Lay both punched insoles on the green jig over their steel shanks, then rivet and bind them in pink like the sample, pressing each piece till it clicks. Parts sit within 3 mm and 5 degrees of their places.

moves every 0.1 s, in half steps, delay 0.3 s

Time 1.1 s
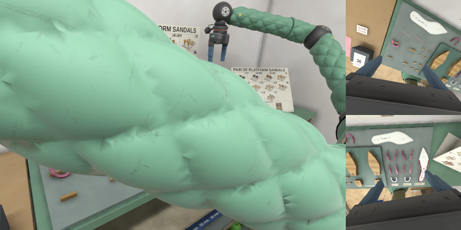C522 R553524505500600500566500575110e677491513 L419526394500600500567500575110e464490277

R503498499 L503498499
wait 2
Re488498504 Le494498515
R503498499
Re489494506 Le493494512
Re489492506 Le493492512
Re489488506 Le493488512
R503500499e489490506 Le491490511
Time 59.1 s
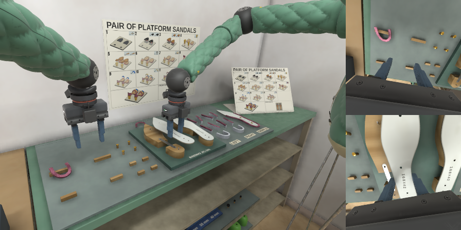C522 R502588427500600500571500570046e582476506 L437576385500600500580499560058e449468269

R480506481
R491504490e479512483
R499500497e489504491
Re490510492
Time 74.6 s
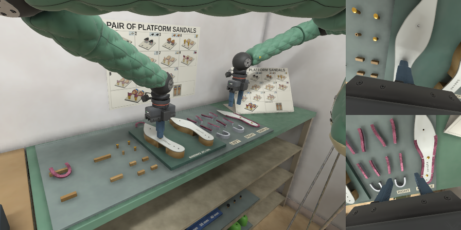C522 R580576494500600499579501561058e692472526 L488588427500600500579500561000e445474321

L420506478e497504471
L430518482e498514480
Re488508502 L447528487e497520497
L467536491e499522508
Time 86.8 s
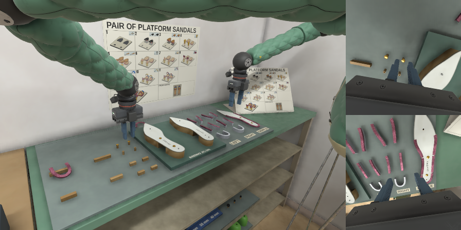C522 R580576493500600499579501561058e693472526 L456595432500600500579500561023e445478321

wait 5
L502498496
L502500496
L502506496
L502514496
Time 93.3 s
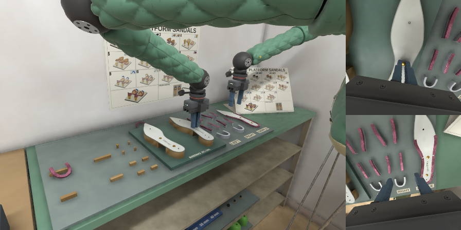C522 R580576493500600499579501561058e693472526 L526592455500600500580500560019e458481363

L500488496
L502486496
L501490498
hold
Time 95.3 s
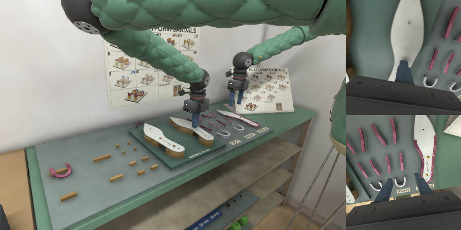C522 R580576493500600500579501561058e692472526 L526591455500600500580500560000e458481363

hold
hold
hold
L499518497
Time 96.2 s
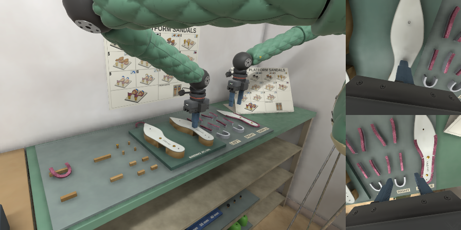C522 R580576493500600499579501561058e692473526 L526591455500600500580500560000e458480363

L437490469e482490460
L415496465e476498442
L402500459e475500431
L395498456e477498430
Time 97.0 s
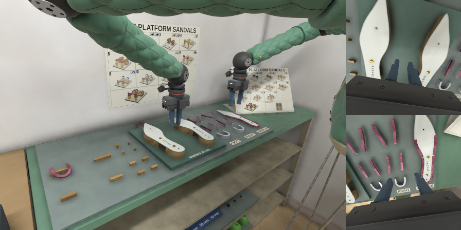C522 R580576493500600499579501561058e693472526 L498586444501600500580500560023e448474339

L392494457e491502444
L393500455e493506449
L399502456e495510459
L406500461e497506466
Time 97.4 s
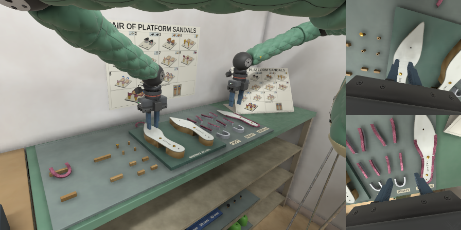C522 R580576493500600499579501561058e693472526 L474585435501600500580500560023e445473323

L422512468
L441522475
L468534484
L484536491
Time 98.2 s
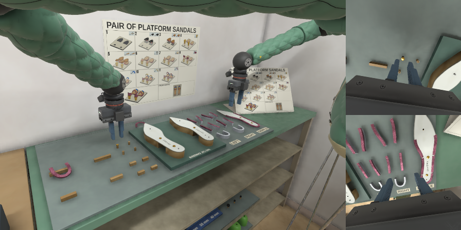C522 R580576493500600499579501561058e693473526 L446594424501600500580500560023e444478312

hold
hold
hold
hold
hold
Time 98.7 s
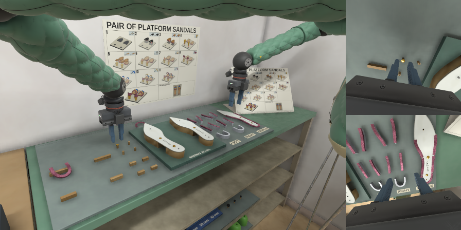C522 R580576493500600499579501561058e693473526 L446595424500600500580500560023e444478313

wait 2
L502498496
L500500496
L500506496
L502514496
L501518498e502514522
L501518498
L501510498
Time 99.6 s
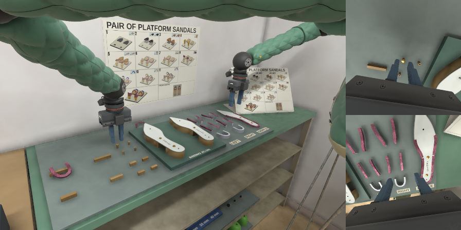C522 R580576493500600499579501561058e693473526 L446597424500600500580500560023e444480313

L500504496
hold
hold
L502496496502500501477
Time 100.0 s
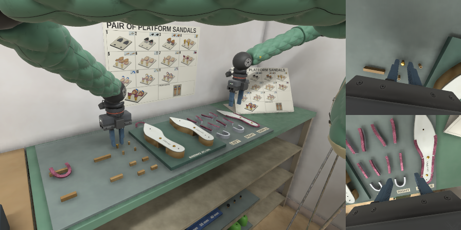C522 R580576493500600499579501561058e693473526 L446600424500600500580500560023e444480314

hold
L501498498
hold
hold
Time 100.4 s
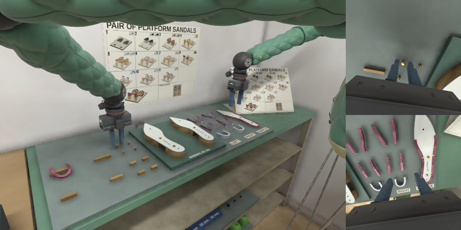C522 R580576493500600499579501561058e693473526 L446600424500600500580500560017e444480313

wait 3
Re479492504 L501490498
L502476496
L509452499
L522438500
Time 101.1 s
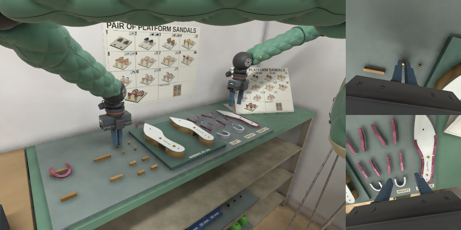C522 R580576493500600499579501561058e693473526 L446600424500600500580500560009e444480314

L543438505e502476512
L569458507e502482522
L590478512e502490536
L604492515
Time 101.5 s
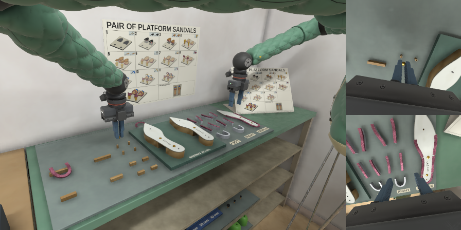C522 R580576493500600499579501561058e693472526 L451588425500600501580500560009e444474312

L612498516498500499500
L613498515
L615498515e508508564
Re486504503 L613498515e510508565
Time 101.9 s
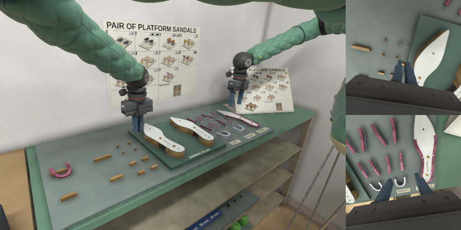C522 R580576493500600499579501561058e693472526 L472586428500600500580500560009e445472319

L615496515e512508570
L614500513e514514571
L614494517e518514577
L611500514e519520575
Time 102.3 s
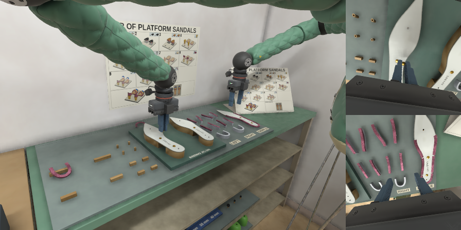C522 R580576493500600499579500561058e693472526 L497586432500600500580500560009e447473331

L608498512e522520576
L602496514e525520575
L582502510e523522564
L560504506e519516549
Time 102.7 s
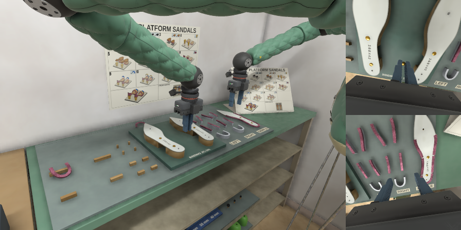C522 R580576493500600499579501561058e692472526 L521586435500600500580500560009e451475347

L534506501
L518506499
L504502500
L501500498
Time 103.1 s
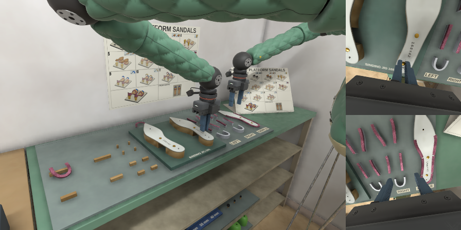C522 R580576493500600499579501561058e692473526 L535587437500600500580500560009e455478357

hold
hold
hold
L499498497
hold
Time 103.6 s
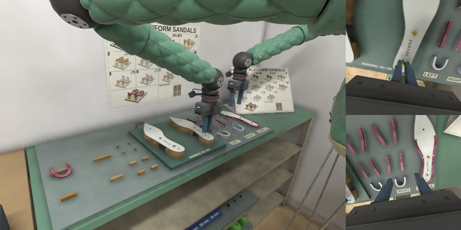C522 R580576493500600499579501561058e693473526 L536588438500600500580500560009e455478358

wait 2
L502500496
L500502496
L499508497
L499512497
L501512498
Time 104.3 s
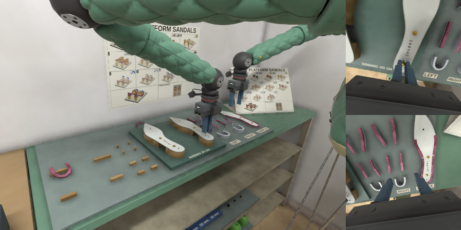C522 R580576493500600499579501561058e693473526 L536588437500600500580500560009e455479357

L501508498
L502504496
hold
hold
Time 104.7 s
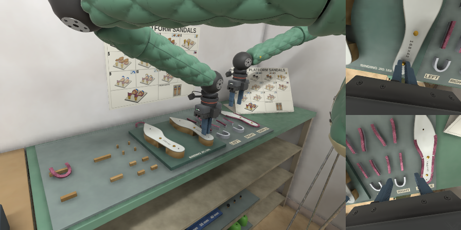C522 R580576493500600499579501561058e693473526 L536591438500600500580500560009e455481358

hold
hold
L501498498500500500510
L501498498500500500508
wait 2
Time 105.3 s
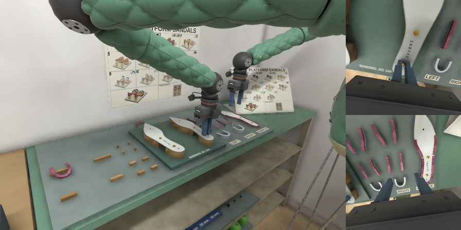C522 R580576493500600499579501561058e693473526 L536591437500600500580500560009e455481358

L499494497
L499490497
L502488496502500501483
L502492496
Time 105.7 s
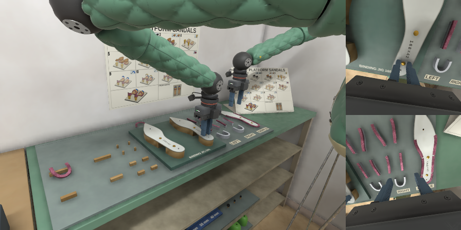C522 R580576493500600499579501561058e693473526 L536591438500600500580500560017e455481358

hold
hold
L501500498
L501502498
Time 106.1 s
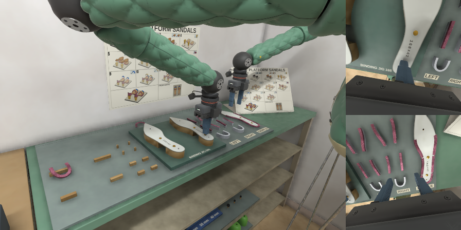C522 R580576493500600499579501561058e693473526 L536590437500600500580500560000e455480357

L499508497
L500518496
L502522496
L502526496
L502530496
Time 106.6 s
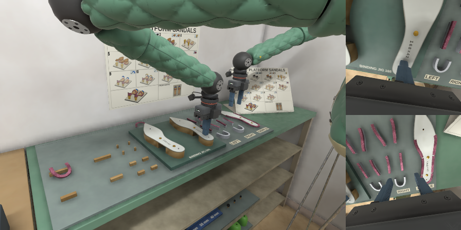C522 R580576493500600499579501561058e693473526 L536591438500600500580500560000e455481358

Le506518511
hold
hold
hold
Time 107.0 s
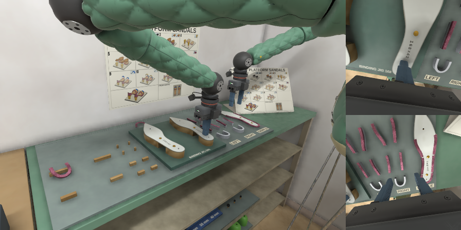C522 R580576493500600499579501561058e692472526 L536591438499600501580500560000e455481358

hold
hold
L502520496
L500508496
L499486497
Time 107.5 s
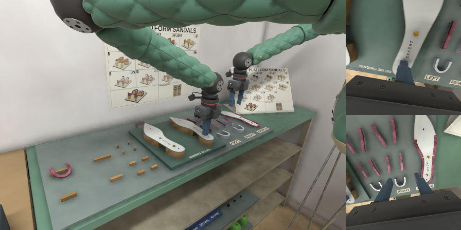C522 R580576493500600499579501561058e692472526 L536591438499600500580500560000e455481358

L494464500
L480462507500502500500
L463478515500504500540e498486495
L439490531500508500540e498492495
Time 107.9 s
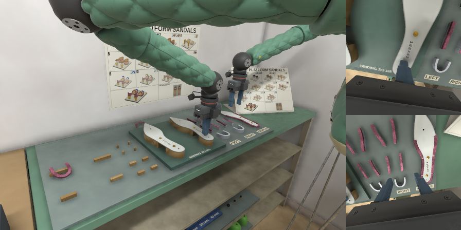C522 R580576494500600499579501561058e692472526 L535588438500600500580500560000e455479357

L421496543500510500540e498498495
L408498550500510500540e497498497
L402498554500512500525e500502500
L400498554502512501500e500506504
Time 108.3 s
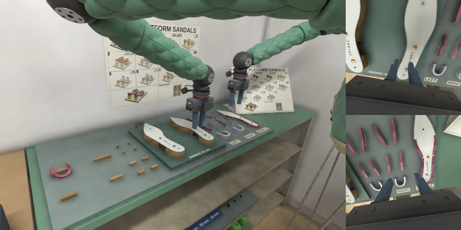C522 R580576493500600500579501561058e692472526 L523586445500600500583500556044e454476354

L401498552502512501500e503512508
L400496554502512501500e504516510
L402498554502512501500e508518518
L400498554500512500500e511520526
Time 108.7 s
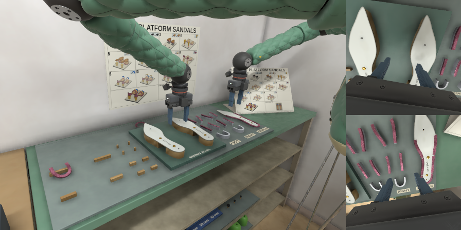C522 R580576493500600499579501561058e692472526 L501586457500600500588500548069e453475353

L402498553500512500500e514526534
L405498551501512503500e515528532
L408498550501512503500e518532540
L426510538502510501500e519534543
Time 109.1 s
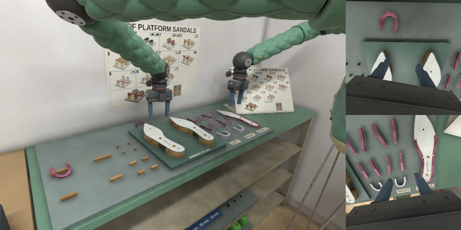C522 R580576493500600499579501561058e692472526 L480586469501600499592499540069e454478356

L445520529502506501500
L463530517502504501500
L484538506
L496530500
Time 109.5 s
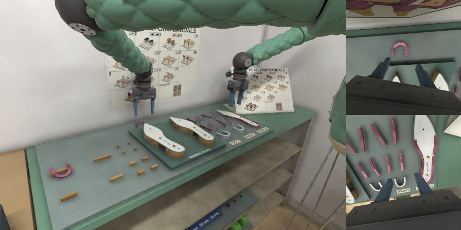C522 R580576493500600499579501561058e693472526 L463588479501600500594500533069e457482362

L501516498
hold
hold
hold
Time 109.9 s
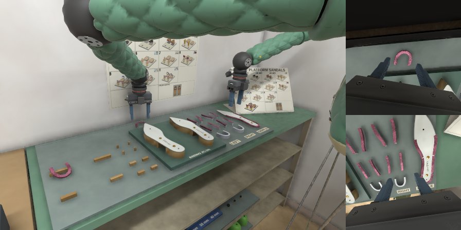C522 R580576493500600499579501561058e693472526 L460595480500600500595499532069e458487363

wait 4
L500498496
hold
L500506496
L502514496
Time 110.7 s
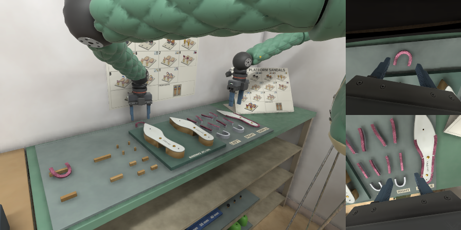C522 R580576493500600499579501561058e693472526 L461595480500600500595500532069e458487363

L502522496
L501526498
L499524497e515522526
L499518497e514520523
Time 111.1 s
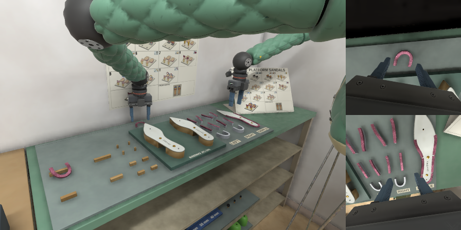C522 R580576493500600499579501561058e693472526 L461598480500600500595500532069e458490364

L501506498
hold
hold
L502496496500502500480
